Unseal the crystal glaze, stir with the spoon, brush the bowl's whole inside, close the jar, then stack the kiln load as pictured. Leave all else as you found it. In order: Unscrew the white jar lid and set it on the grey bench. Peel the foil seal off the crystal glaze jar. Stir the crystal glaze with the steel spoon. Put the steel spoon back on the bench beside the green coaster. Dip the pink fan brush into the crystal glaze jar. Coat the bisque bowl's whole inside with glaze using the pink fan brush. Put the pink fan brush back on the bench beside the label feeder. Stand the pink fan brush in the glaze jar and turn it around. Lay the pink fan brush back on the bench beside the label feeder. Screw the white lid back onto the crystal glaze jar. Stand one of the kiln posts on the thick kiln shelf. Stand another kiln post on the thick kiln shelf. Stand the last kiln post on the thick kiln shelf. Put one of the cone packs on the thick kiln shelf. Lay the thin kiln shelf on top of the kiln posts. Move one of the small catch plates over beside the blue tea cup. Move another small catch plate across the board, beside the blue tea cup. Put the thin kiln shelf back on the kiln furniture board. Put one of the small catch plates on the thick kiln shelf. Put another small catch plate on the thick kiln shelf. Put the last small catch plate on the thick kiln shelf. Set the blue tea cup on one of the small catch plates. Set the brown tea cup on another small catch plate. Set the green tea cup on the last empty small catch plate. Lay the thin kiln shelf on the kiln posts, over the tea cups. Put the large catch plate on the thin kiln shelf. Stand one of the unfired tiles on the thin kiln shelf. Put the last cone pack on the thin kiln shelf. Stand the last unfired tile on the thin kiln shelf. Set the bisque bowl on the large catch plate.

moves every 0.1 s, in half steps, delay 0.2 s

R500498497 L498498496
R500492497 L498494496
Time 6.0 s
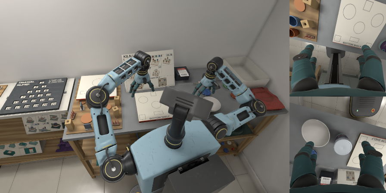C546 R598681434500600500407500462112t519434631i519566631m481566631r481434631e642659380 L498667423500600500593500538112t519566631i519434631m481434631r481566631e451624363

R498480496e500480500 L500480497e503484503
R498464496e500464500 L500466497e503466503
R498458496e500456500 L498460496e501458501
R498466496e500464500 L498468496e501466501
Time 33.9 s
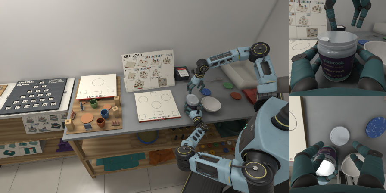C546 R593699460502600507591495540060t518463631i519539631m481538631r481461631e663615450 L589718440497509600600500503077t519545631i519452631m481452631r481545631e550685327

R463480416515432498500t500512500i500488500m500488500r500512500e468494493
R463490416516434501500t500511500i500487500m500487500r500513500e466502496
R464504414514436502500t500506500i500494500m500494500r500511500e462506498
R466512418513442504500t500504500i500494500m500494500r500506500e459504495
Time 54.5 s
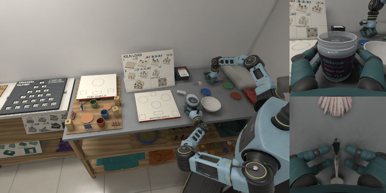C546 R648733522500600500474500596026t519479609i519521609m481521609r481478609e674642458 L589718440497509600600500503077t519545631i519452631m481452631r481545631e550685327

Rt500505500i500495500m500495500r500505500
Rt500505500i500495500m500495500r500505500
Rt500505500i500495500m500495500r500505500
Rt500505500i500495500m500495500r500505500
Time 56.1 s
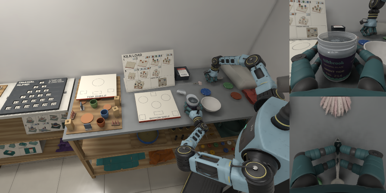C546 R648729522500600500474500596007t519489609i519512609m481510608r481490609e675640458 L589718440497509600600500503077t519545631i519452631m481452631r481545631e550685327

R501452496
R501464496
hold
hold
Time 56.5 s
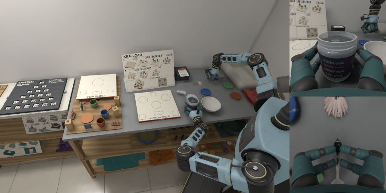C546 R648723522500600500474500596007t519489609i519512609m481510608r481490609e678637457 L589718440497509600600500503077t519545631i519452631m481452631r481545631e550685327

hold
R495450488496498510500t500504498i500494496m500496498r500504497
R487404478491498519500t500506495i500490492m500492495r500508494
R478376464485494532500t500507495i500488491m500490494r500510493
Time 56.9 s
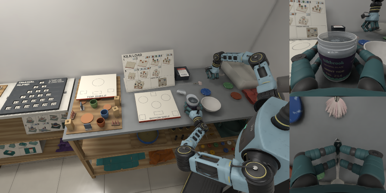C546 R648720521499600499473500596007t519489609i519512609m481510608r481490609e679636456 L589718440497509600600500503077t519545631i519452631m481452631r481545631e550685326

R472376453480492541500
R464384444477490547500t500508495m500493495r500506496
R457390434476490548500i500488490m500494494r500505495
R449400425474492550500
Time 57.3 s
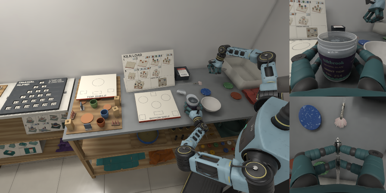C546 R643698515476596489469503595007t519489608i519512609m481506607r481494606e691634453 L589718440497509600600500503077t519545631i519452631m481452631r481545631e550685327

R446410417474492550500
R443424414476490545500
R440436414478488542500
R440446414478490542500
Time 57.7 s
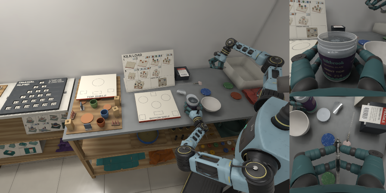C546 R634683503452585476464506593007t519489608i519512609m481506606r481494605e699648451 L589718440497509600600500503077t519545631i519452631m481452631r481545631e550685327

R438450407476492545500
R434452400476492548500
R428456395474490550500
R425464392474490550500
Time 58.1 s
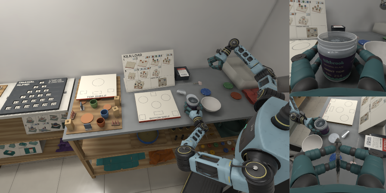C546 R622673488434565463457508590007t519489608i519512609m481506606r481494605e698668449 L589718440497509600600500503077t519545631i519452631m481452631r481545631e550685327

R423470391474490550500
R423476391475490552500
R420482391475490552500
R419488390475490552500
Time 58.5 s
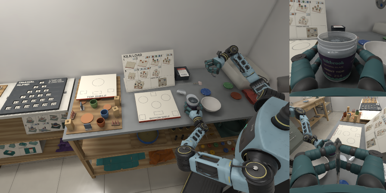C546 R608666469421537451450506586007t519489608i519512609m481506606r481495605e694684443 L589718440497509600600500503077t519545631i519452631m481452631r481545631e550685327

R419494390476490551500
R422506392478492545500e456578439
R428522401482494535500
R446526422488496522500
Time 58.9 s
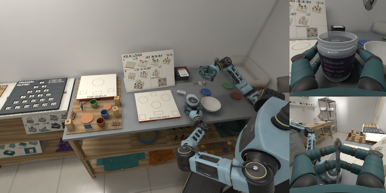C546 R591664447418501443443502582007t519489609i519512609m481506606r481495605e686699433 L589718440497509600600500503077t519545631i519452631m481452631r481545631e550685327

R471516455
R490506481499500504500
hold
hold
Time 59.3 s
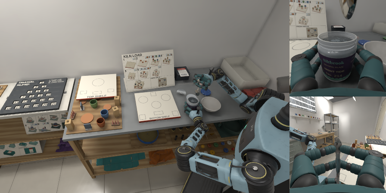C546 R584667438419490442441500581007t519489609i519512609m481506606r481495605e683705427 L589718440497509600600500503077t519545631i519452631m481452631r481545631e550685327

hold
hold
R491512486501486499500
R484526475501472499500
R482540473501468499500
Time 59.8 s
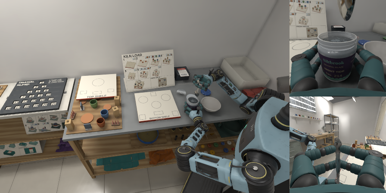C546 R584667438420490441441500581007t519489609i519512609m481506606r481495605e682705427 L589718440497509600600500503077t519545631i519452631m481452631r481545631e550685327

R486550480501474499500
R497558489
R503564497501494499500
R506566500 Lt500473496i500543492m500542492r500459491
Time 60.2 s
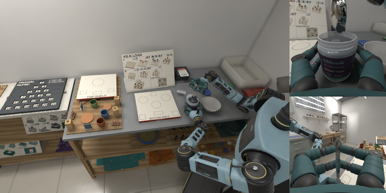C546 R581677434431490428427500569007t519489609i519512609m481506606r481495605e677706429 L589718440497509600600500503077t519545631i519452631m481452631r481545631e550685327

R503564500
R500558497
R495550490
R489538482
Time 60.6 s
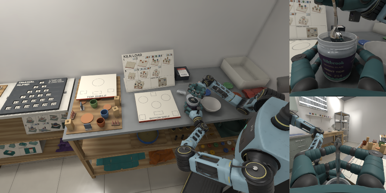C546 R582689434432491427427500568007t519489609i519512609m481506606r481495605e677707426 L589718440497509600600500503077t519545631i519452631m481452631r481545631e550685327

R487524478
R505512486
R525504499
R531500520
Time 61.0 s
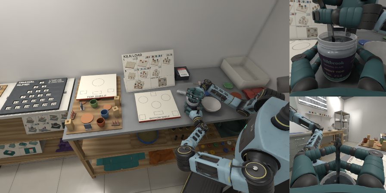C546 R580694432432491427427500568007t519489609i519512609m481506606r481495605e677709423 L589718440497509600600500503077t519545631i519452631m481452631r481545631e550685327

R523498534
R499498531
R478498515
R467498486
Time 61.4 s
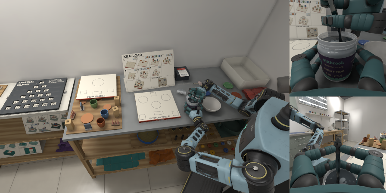C546 R584694436432491427427500568007t519489609i519512609m481506606r481495605e678708425 L589718440497509600600500503077t519545631i519452631m481452631r481545631e550685327

R470496465
R491498459
R512498468
R529498494
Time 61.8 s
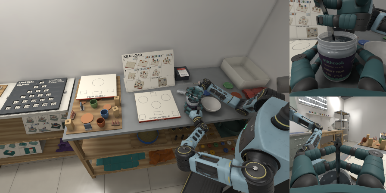C546 R579694433432491427427500568007t519489609i519512609m481506606r481495605e676708424 L589718440497509600600500503077t519545631i519452631m481452631r481545631e550685327

R535498518
R522500533
R502498534
R478498513
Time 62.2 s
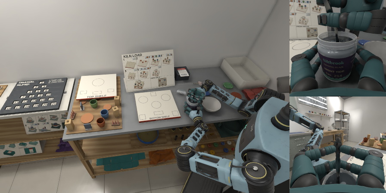C546 R584694434432491427427500569007t519489609i519512609m481506606r481495605e679708424 L589718440497509600600500503077t519545631i519452631m481452631r481545631e550685327

R465498488
R471498466
R489498458
R514498469
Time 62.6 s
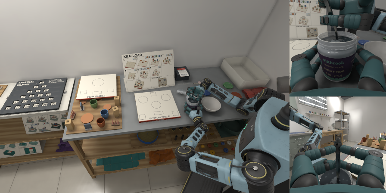C546 R580694435432491427427500568007t519489609i519512609m481506606r481495605e675708425 L589718440497509600600500503077t519545631i519452631m481452631r481545631e550685327

R531498493
R534498519
R523500534
R499498531
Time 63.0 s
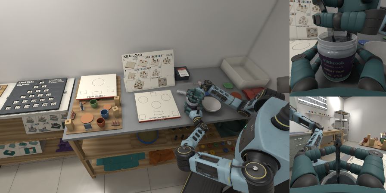C546 R583694432432491427427500569007t519489609i519512609m481506606r481495605e679708423 L589718440497509600600500503077t519545631i519452631m481452631r481545631e550685327

R477498514
R467498486
R470498465
R491498459
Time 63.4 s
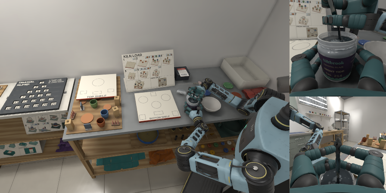C546 R581694436432491427427500568007t519489609i519512609m481506606r481495605e676708426 L589718440497509600600500503077t519545631i519452631m481452631r481545631e550685327

R514498469
R532498494
R536498519
R522500533
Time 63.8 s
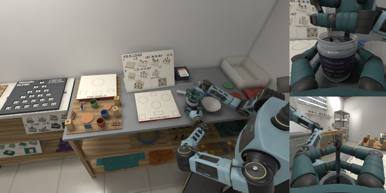C546 R582694431432491427427500569007t519489609i519512609m481506606r481495605e678709423 L589718440497509600600500503077t519545631i519452631m481452631r481545631e550685327

R500498533
R477498511
R465498488
R471498466
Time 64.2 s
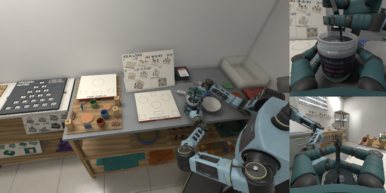C546 R584694437432491427427500568007t519489609i519512609m481506606r481495605e677707426 L589718440497509600600500503077t519545631i519452631m481452631r481545631e550685327

R486498458
R497498468
hold
hold
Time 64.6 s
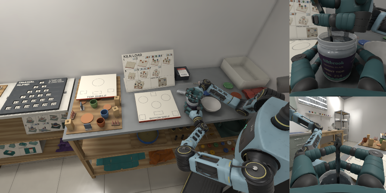C546 R579694431432491427427500568007t519489609i519512609m481506606r481495605e676709424 L589718440497509600600500503077t519545631i519452631m481452631r481545631e550685327

hold
hold
hold
hold
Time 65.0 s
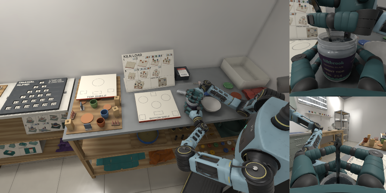C546 R579694431432491427427500568007t519489609i519512609m481506606r481495605e676709424 L589718440497509600600500503077t519545631i519452631m481452631r481545631e550685327

hold
hold
hold
hold
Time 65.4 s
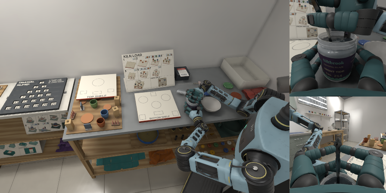C546 R579694431432491427427500568007t519489609i519512609m481506606r481495605e676709424 L589718440497509600600500503077t519545631i519452631m481452631r481545631e550685327

hold
hold
hold
hold
